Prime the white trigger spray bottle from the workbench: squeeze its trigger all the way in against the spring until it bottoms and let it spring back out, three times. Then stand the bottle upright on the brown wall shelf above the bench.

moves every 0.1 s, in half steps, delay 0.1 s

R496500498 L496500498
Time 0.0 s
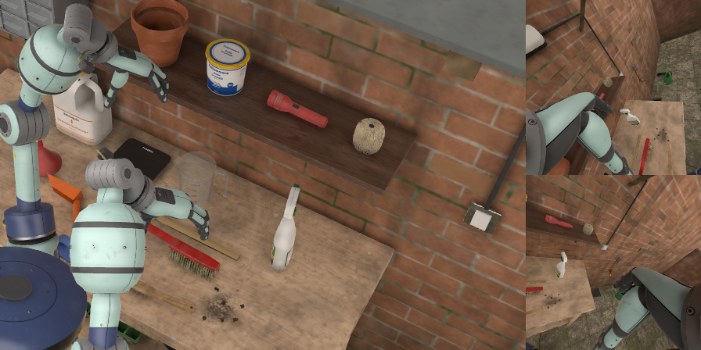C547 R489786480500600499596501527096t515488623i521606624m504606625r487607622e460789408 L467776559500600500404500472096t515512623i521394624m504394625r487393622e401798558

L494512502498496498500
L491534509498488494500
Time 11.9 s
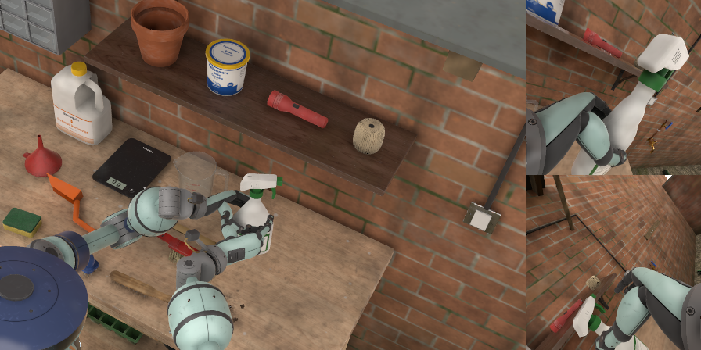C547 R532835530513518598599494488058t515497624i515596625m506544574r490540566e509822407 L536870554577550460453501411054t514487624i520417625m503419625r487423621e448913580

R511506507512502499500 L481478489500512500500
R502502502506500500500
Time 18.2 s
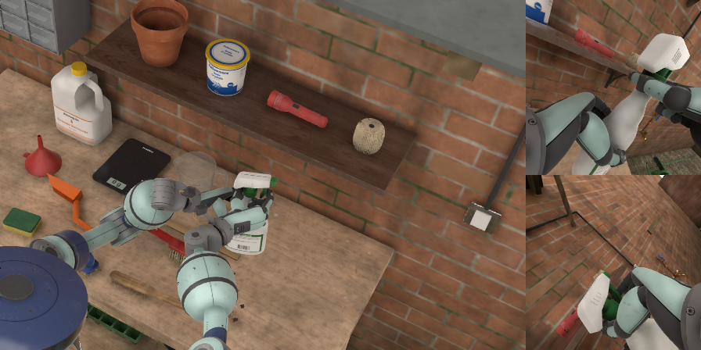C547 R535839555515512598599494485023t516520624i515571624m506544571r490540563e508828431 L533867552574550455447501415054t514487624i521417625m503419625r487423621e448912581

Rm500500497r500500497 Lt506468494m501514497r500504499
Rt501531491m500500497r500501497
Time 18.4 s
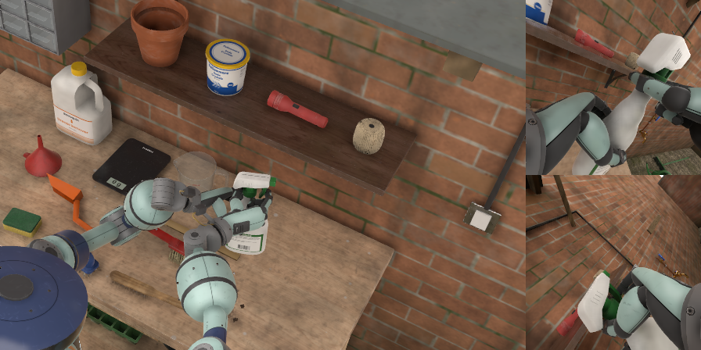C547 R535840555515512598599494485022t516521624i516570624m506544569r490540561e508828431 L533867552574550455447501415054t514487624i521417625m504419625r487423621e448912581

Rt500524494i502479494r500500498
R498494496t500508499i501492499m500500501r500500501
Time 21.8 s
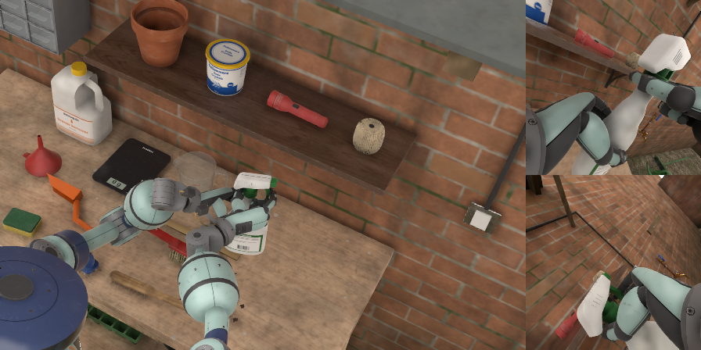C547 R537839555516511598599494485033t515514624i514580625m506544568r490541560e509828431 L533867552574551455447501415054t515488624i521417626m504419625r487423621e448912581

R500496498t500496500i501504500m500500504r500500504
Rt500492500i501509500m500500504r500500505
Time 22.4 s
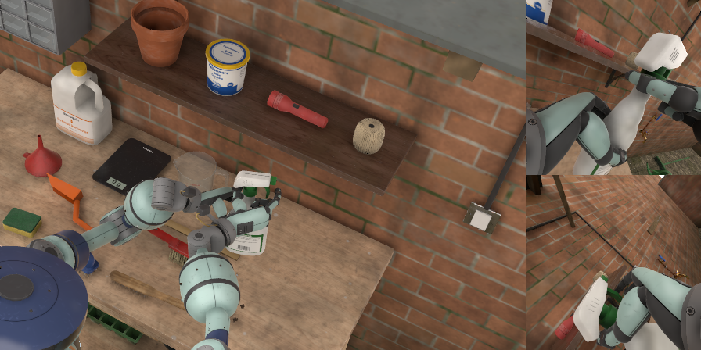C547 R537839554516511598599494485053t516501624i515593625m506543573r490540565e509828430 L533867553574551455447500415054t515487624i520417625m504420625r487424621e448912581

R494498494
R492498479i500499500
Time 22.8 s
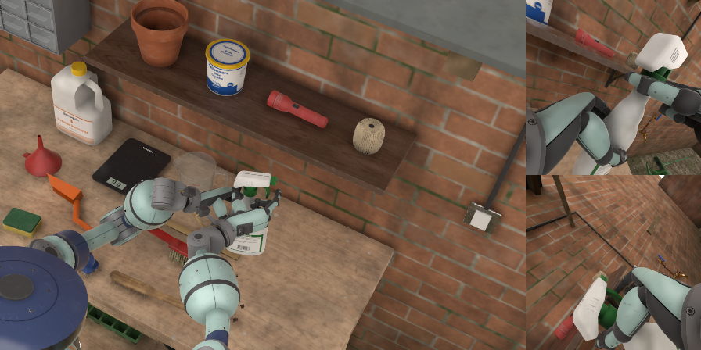C547 R537839553516511598599494485054t515500624i515594625m506543574r490540566e510828429 L533867553574550455447500415054t515487624i520417625m504420625r487424621e448912581

R482496425 L496490496
R480498421 L498476502
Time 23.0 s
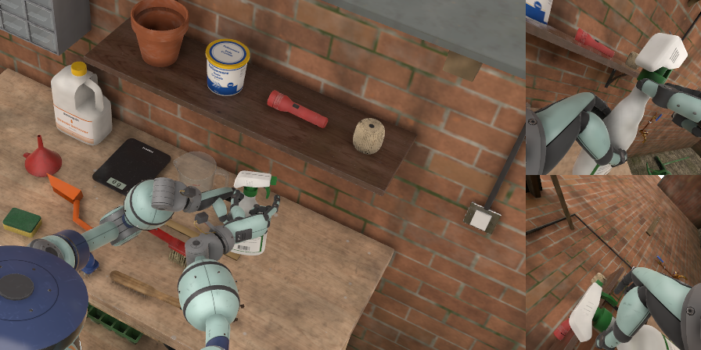C547 R536839547516511598599494485054t515500624i515593625m506543574r490540566e510826424 L533867553573550455447500415054t515487624i520417625m504420625r487424621e448912581

R478498421 L503458508500498500500
R476498422e507504433 L507438516500496500500t504467493m501513496r500502500
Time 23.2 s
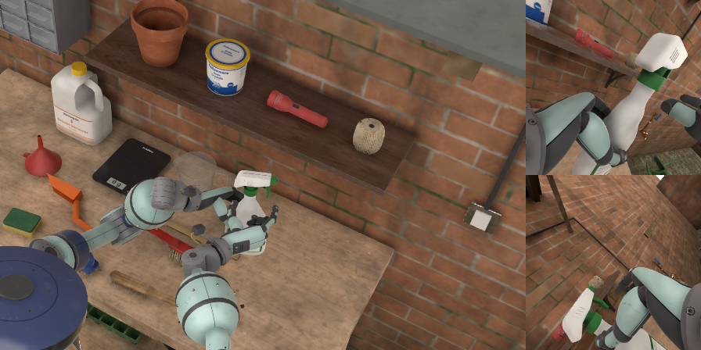C547 R535839539516511598599494485054t515500624i515593625m506543574r490540566e511826416 L533866553574550455447500415054t515487624i520417625m504420625r487424621e449911581

R474498424e503502434 L510424521500496500500
R475498430 L512408525500496500500
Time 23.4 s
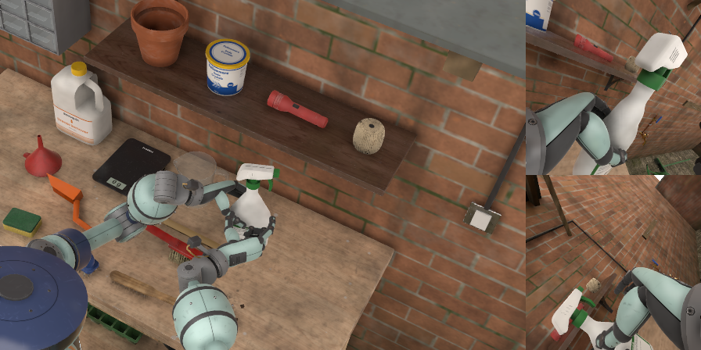C547 R533839531516511598599494485054t515500624i515593625m506543574r490540566e511825408 L535860554574551456449500414054t515487624i520417625m504420625r487424621e452907581

R475496440 L514398527502494498500
R480498453 L516394527502494498500
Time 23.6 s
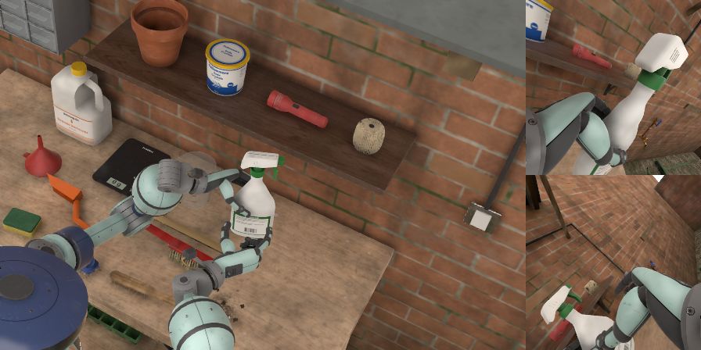C547 R531839523516511598599494485054t515500624i515593625m506543574r490540566e511824401 L537852557574551457450500414054t515487624i520417625m504420625r487423621e457900581

R485498465 L516394527500494500500
R491498481 L516394529500494500500
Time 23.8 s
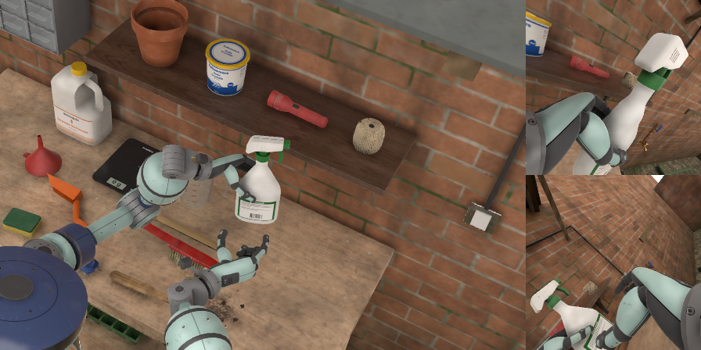C547 R529839518516511598599494485054t515500624i515593625m506543574r490540566e510824397 L539841560576551459452501412054t515487624i520417625m504420625r487423621e461891581

L516394529
L516394531502494498500
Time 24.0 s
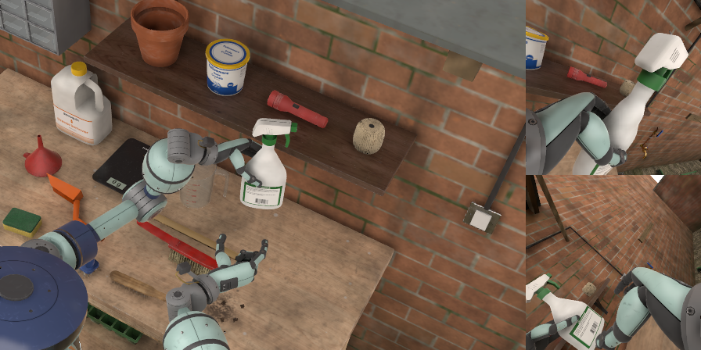C547 R529839516516511598599494485054t515500624i515593625m506543574r490540566e510824394 L542831564576552460453500411054t515487624i520417625m504420625r487423621e465881580

L519400537
L528422552502496498500
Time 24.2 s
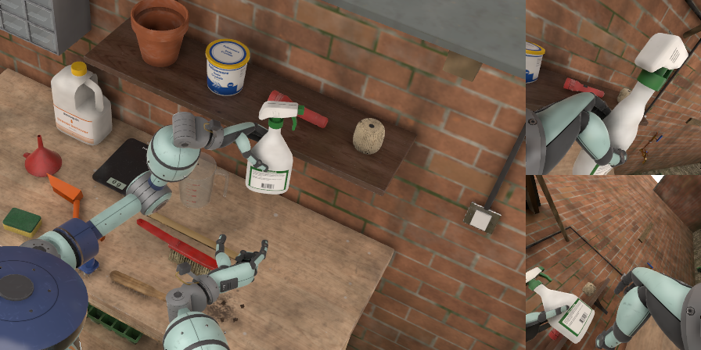C547 R529839516516512598599494485054t515500624i515593625m506543574r490540566e510824394 L545818568577552462455501410054t515487624i520417625m504420625r487423621e468867577

L539448569
L546472583500498498500
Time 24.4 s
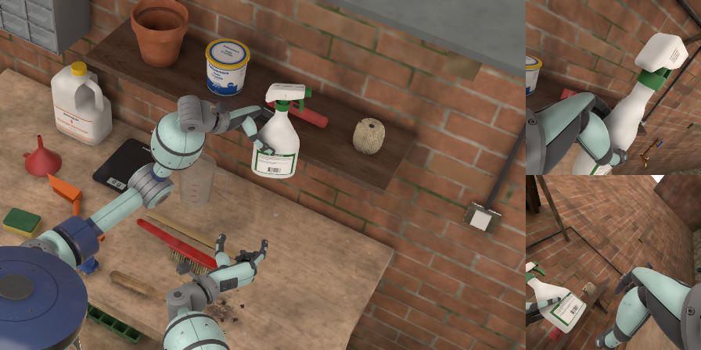C547 R529839516516511598599494485054t515500624i515593625m506543574r490540566e510824394 L548812572577552463456502410054t515487624i520417625m504420625r487423621e468864577

L549486589
L544494583
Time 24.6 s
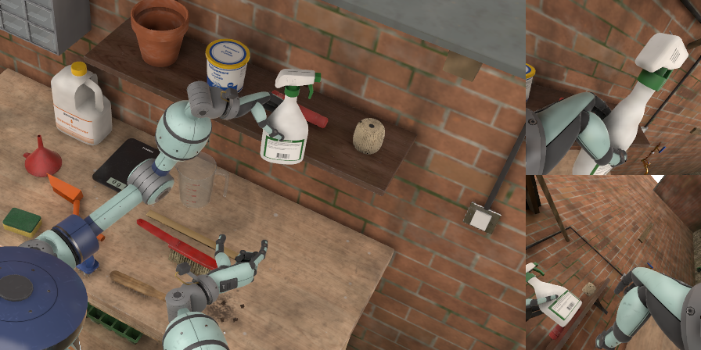C547 R529839516516511598599494485054t515500624i515593625m506543574r490540566e510824394 L553809581577552463456501410054t515487624i520417625m504420625r487423621e468859576

L537494571
L530498558
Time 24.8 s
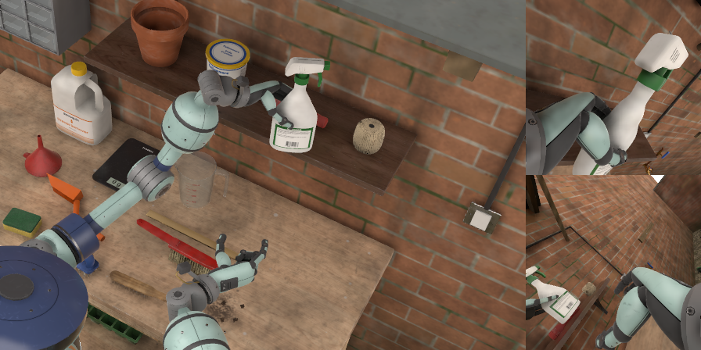C547 R529839516516512598599494485054t515500624i515593625m506543574r490540566e510824394 L559809591577552463456501410054t515487624i520417625m504420625r487423621e468856576

L521504547
L515508535
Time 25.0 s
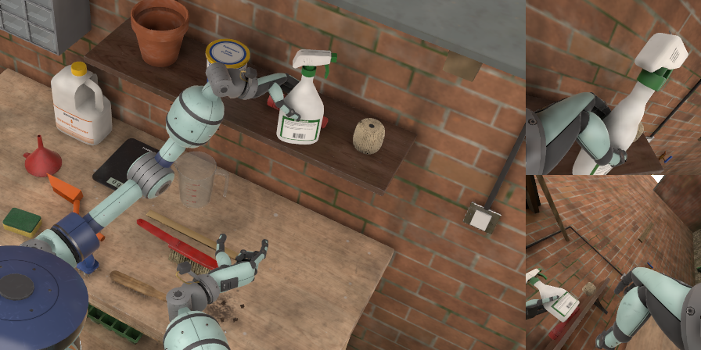C547 R529839516516512598599494485054t515500624i515593625m506543574r490540566e510824394 L564810599577552464457501410054t515487624i520417625m504420625r487423621e468852574

L508508527
L501504512
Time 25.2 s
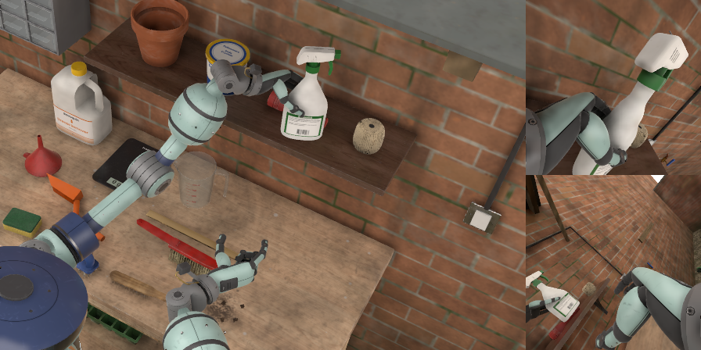C547 R529839516516512598599494485054t515500624i515593625m506543574r490540566e510824394 L566811603577552464457502410054t515487624i520417625m504420625r487423621e468851574

L494498500
hold
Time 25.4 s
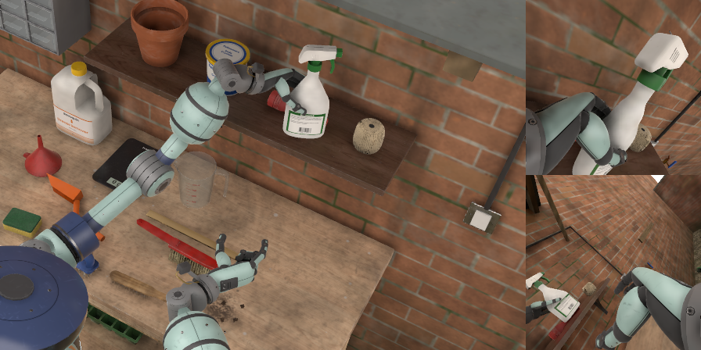C547 R529839516516512598599494485054t515500624i515593625m506543574r490540566e510824394 L567812605578552464457502410054t515487624i520417625m504420625r487423621e468851574

hold
hold
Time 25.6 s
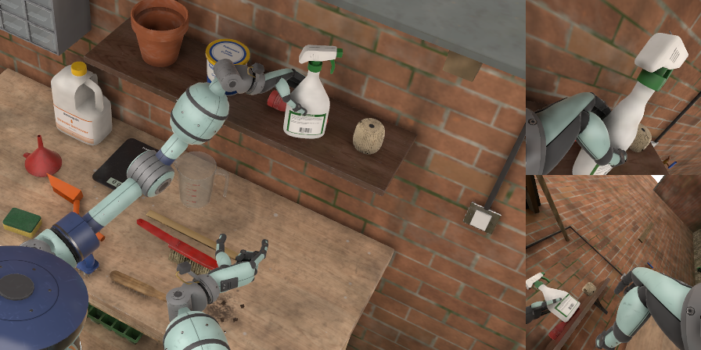C547 R529839516516512598599494485054t515500624i515593625m506543574r490540566e510824394 L567812605578552464457502410054t515487624i520417625m504420625r487423621e468851574

hold
L490494495
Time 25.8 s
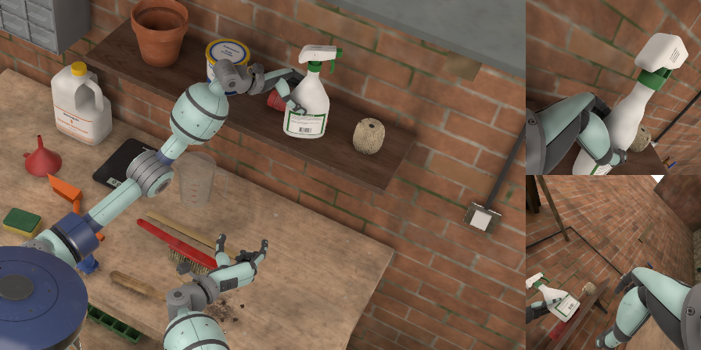C547 R529839516516512598599494485054t515500624i515593625m506543574r490540566e510824394 L567812605578552464457502410054t515487624i520417625m504420625r487423621e468851574

hold
hold
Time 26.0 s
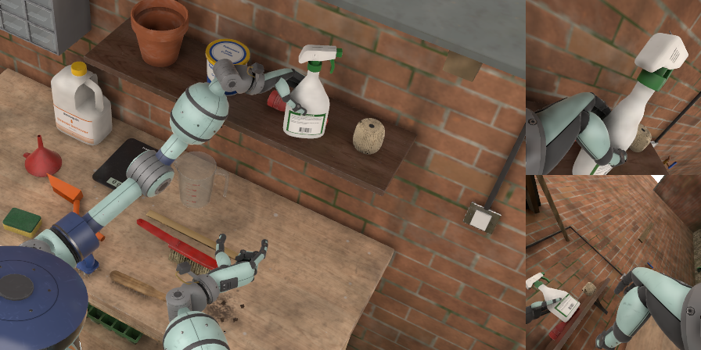C547 R529839516516512598599494485054t515500624i515593625m506543574r490540566e510824394 L567812605578552464457502410054t515487624i520417625m504420625r487423621e468851574

hold
L492502495500500500500
L492510495
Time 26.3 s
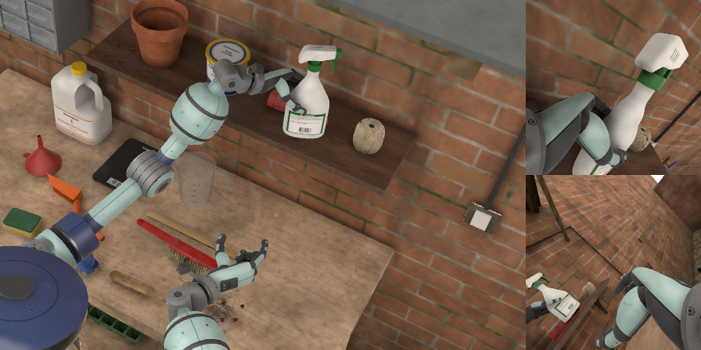C547 R529839516516512598599494485054t515500624i515593625m506543574r490540566e510824394 L567812605578552464457502410054t515487624i520417625m504420625r487423621e468851574

L494516496498500502500
L494514496
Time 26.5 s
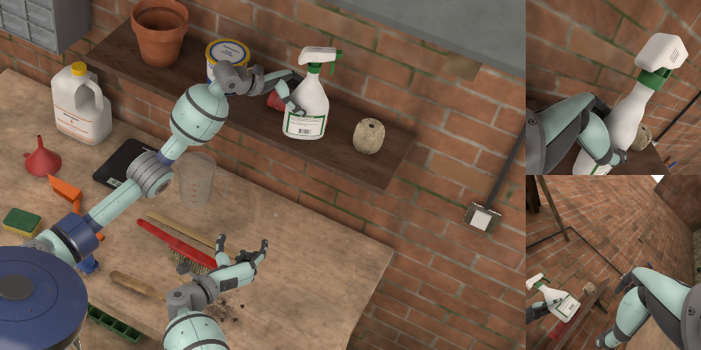C547 R529839516516512598599494485054t515500624i515593625m506543574r490540566e510824394 L567814604577552464457502410054t515487624i520417625m504420625r487423621e468853575

L492514495500498500500
L492512495
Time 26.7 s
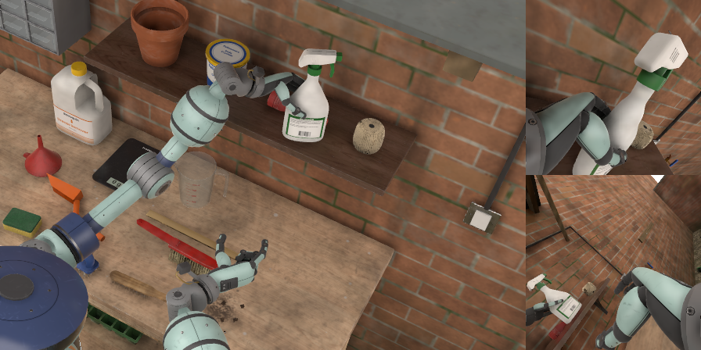C547 R529839516516512598599494485054t515500624i515593625m506543574r490540566e510824394 L567816604577552464457501410054t515487624i520417625m504420625r487423621e468855575

L492508497500500500500
L492506497e502496494
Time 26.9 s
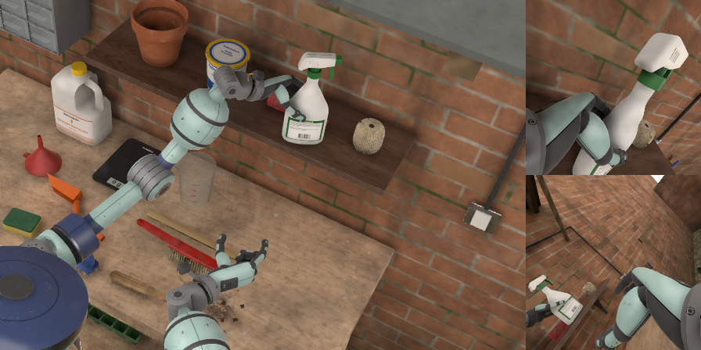C547 R529839516516512598599494485054t515500624i515593625m506543574r490540566e510824394 L567818604577552465458501409054t515487624i520417625m504420625r487423621e468857576

L492508497
L492510499
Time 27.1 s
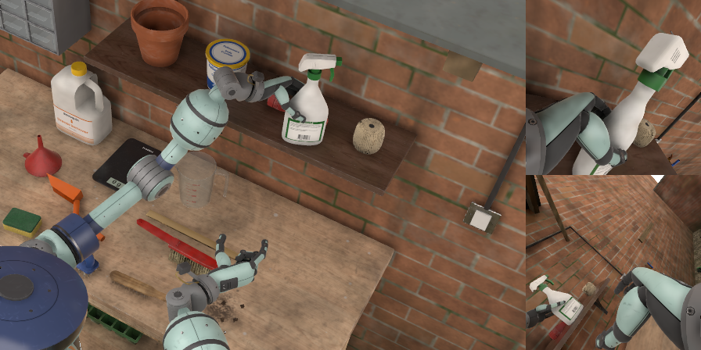C547 R529839516516511598599494485054t515500624i515593625m506543574r490540566e510824394 L567818604578552464458501409054t516487624i521417626m504420625r487423621e467857577

hold
hold
